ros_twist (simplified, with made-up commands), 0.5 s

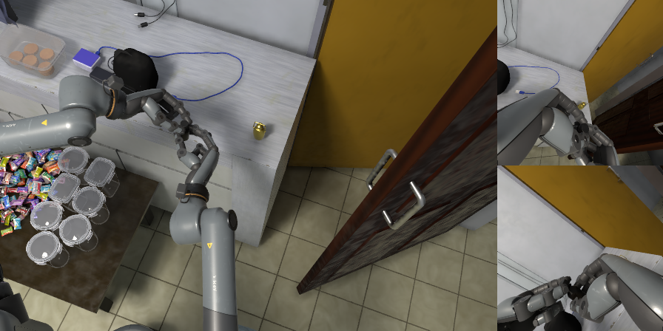R 512 402 1020, -16 99 -3, 98 16 -11, 15, tips 16 30 123, 25 62 125, 6 62 125, -14 43 57. L 509 409 1053, 51 -73 -44, -64 -67 37, 3, tips 16 -32 123, 25 -60 125, 6 -44 72, -13 -40 63. Camera 393 -96 1904, 22 37 -90, 90 -43 4

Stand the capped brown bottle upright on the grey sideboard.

right_twist: {linear: {x: 0.000, y: 0.000, z: 0.000}, angular: {x: 0.00, y: 0.00, z: 0.00}}
right_gripper: {position: 0.001}
right_thumb: {thumb_x: 0.000, thumb_y: 0.000, thumb_z: 0.000}
right_index: {index_x: 0.000, index_y: 0.000, index_z: 0.000}
right_middle: {middle_x: 0.000, middle_y: 0.000, middle_z: 0.000}
right_ring: {ring_x: 0.000, ring_y: 0.000, ring_z: 0.000}
left_twist: {linear: {x: 0.000, y: 0.000, z: 0.000}, angular: {x: 0.00, y: 0.00, z: 0.00}}
left_gripper: {position: 0.000}
left_thumb: {thumb_x: -0.002, thumb_y: 0.012, thumb_z: 0.004}
left_index: {index_x: 0.001, index_y: -0.013, index_z: 0.006}
left_middle: {middle_x: 0.000, middle_y: 0.000, middle_z: -0.009}
left_ring: {ring_x: 0.000, ring_y: -0.001, ring_z: -0.007}
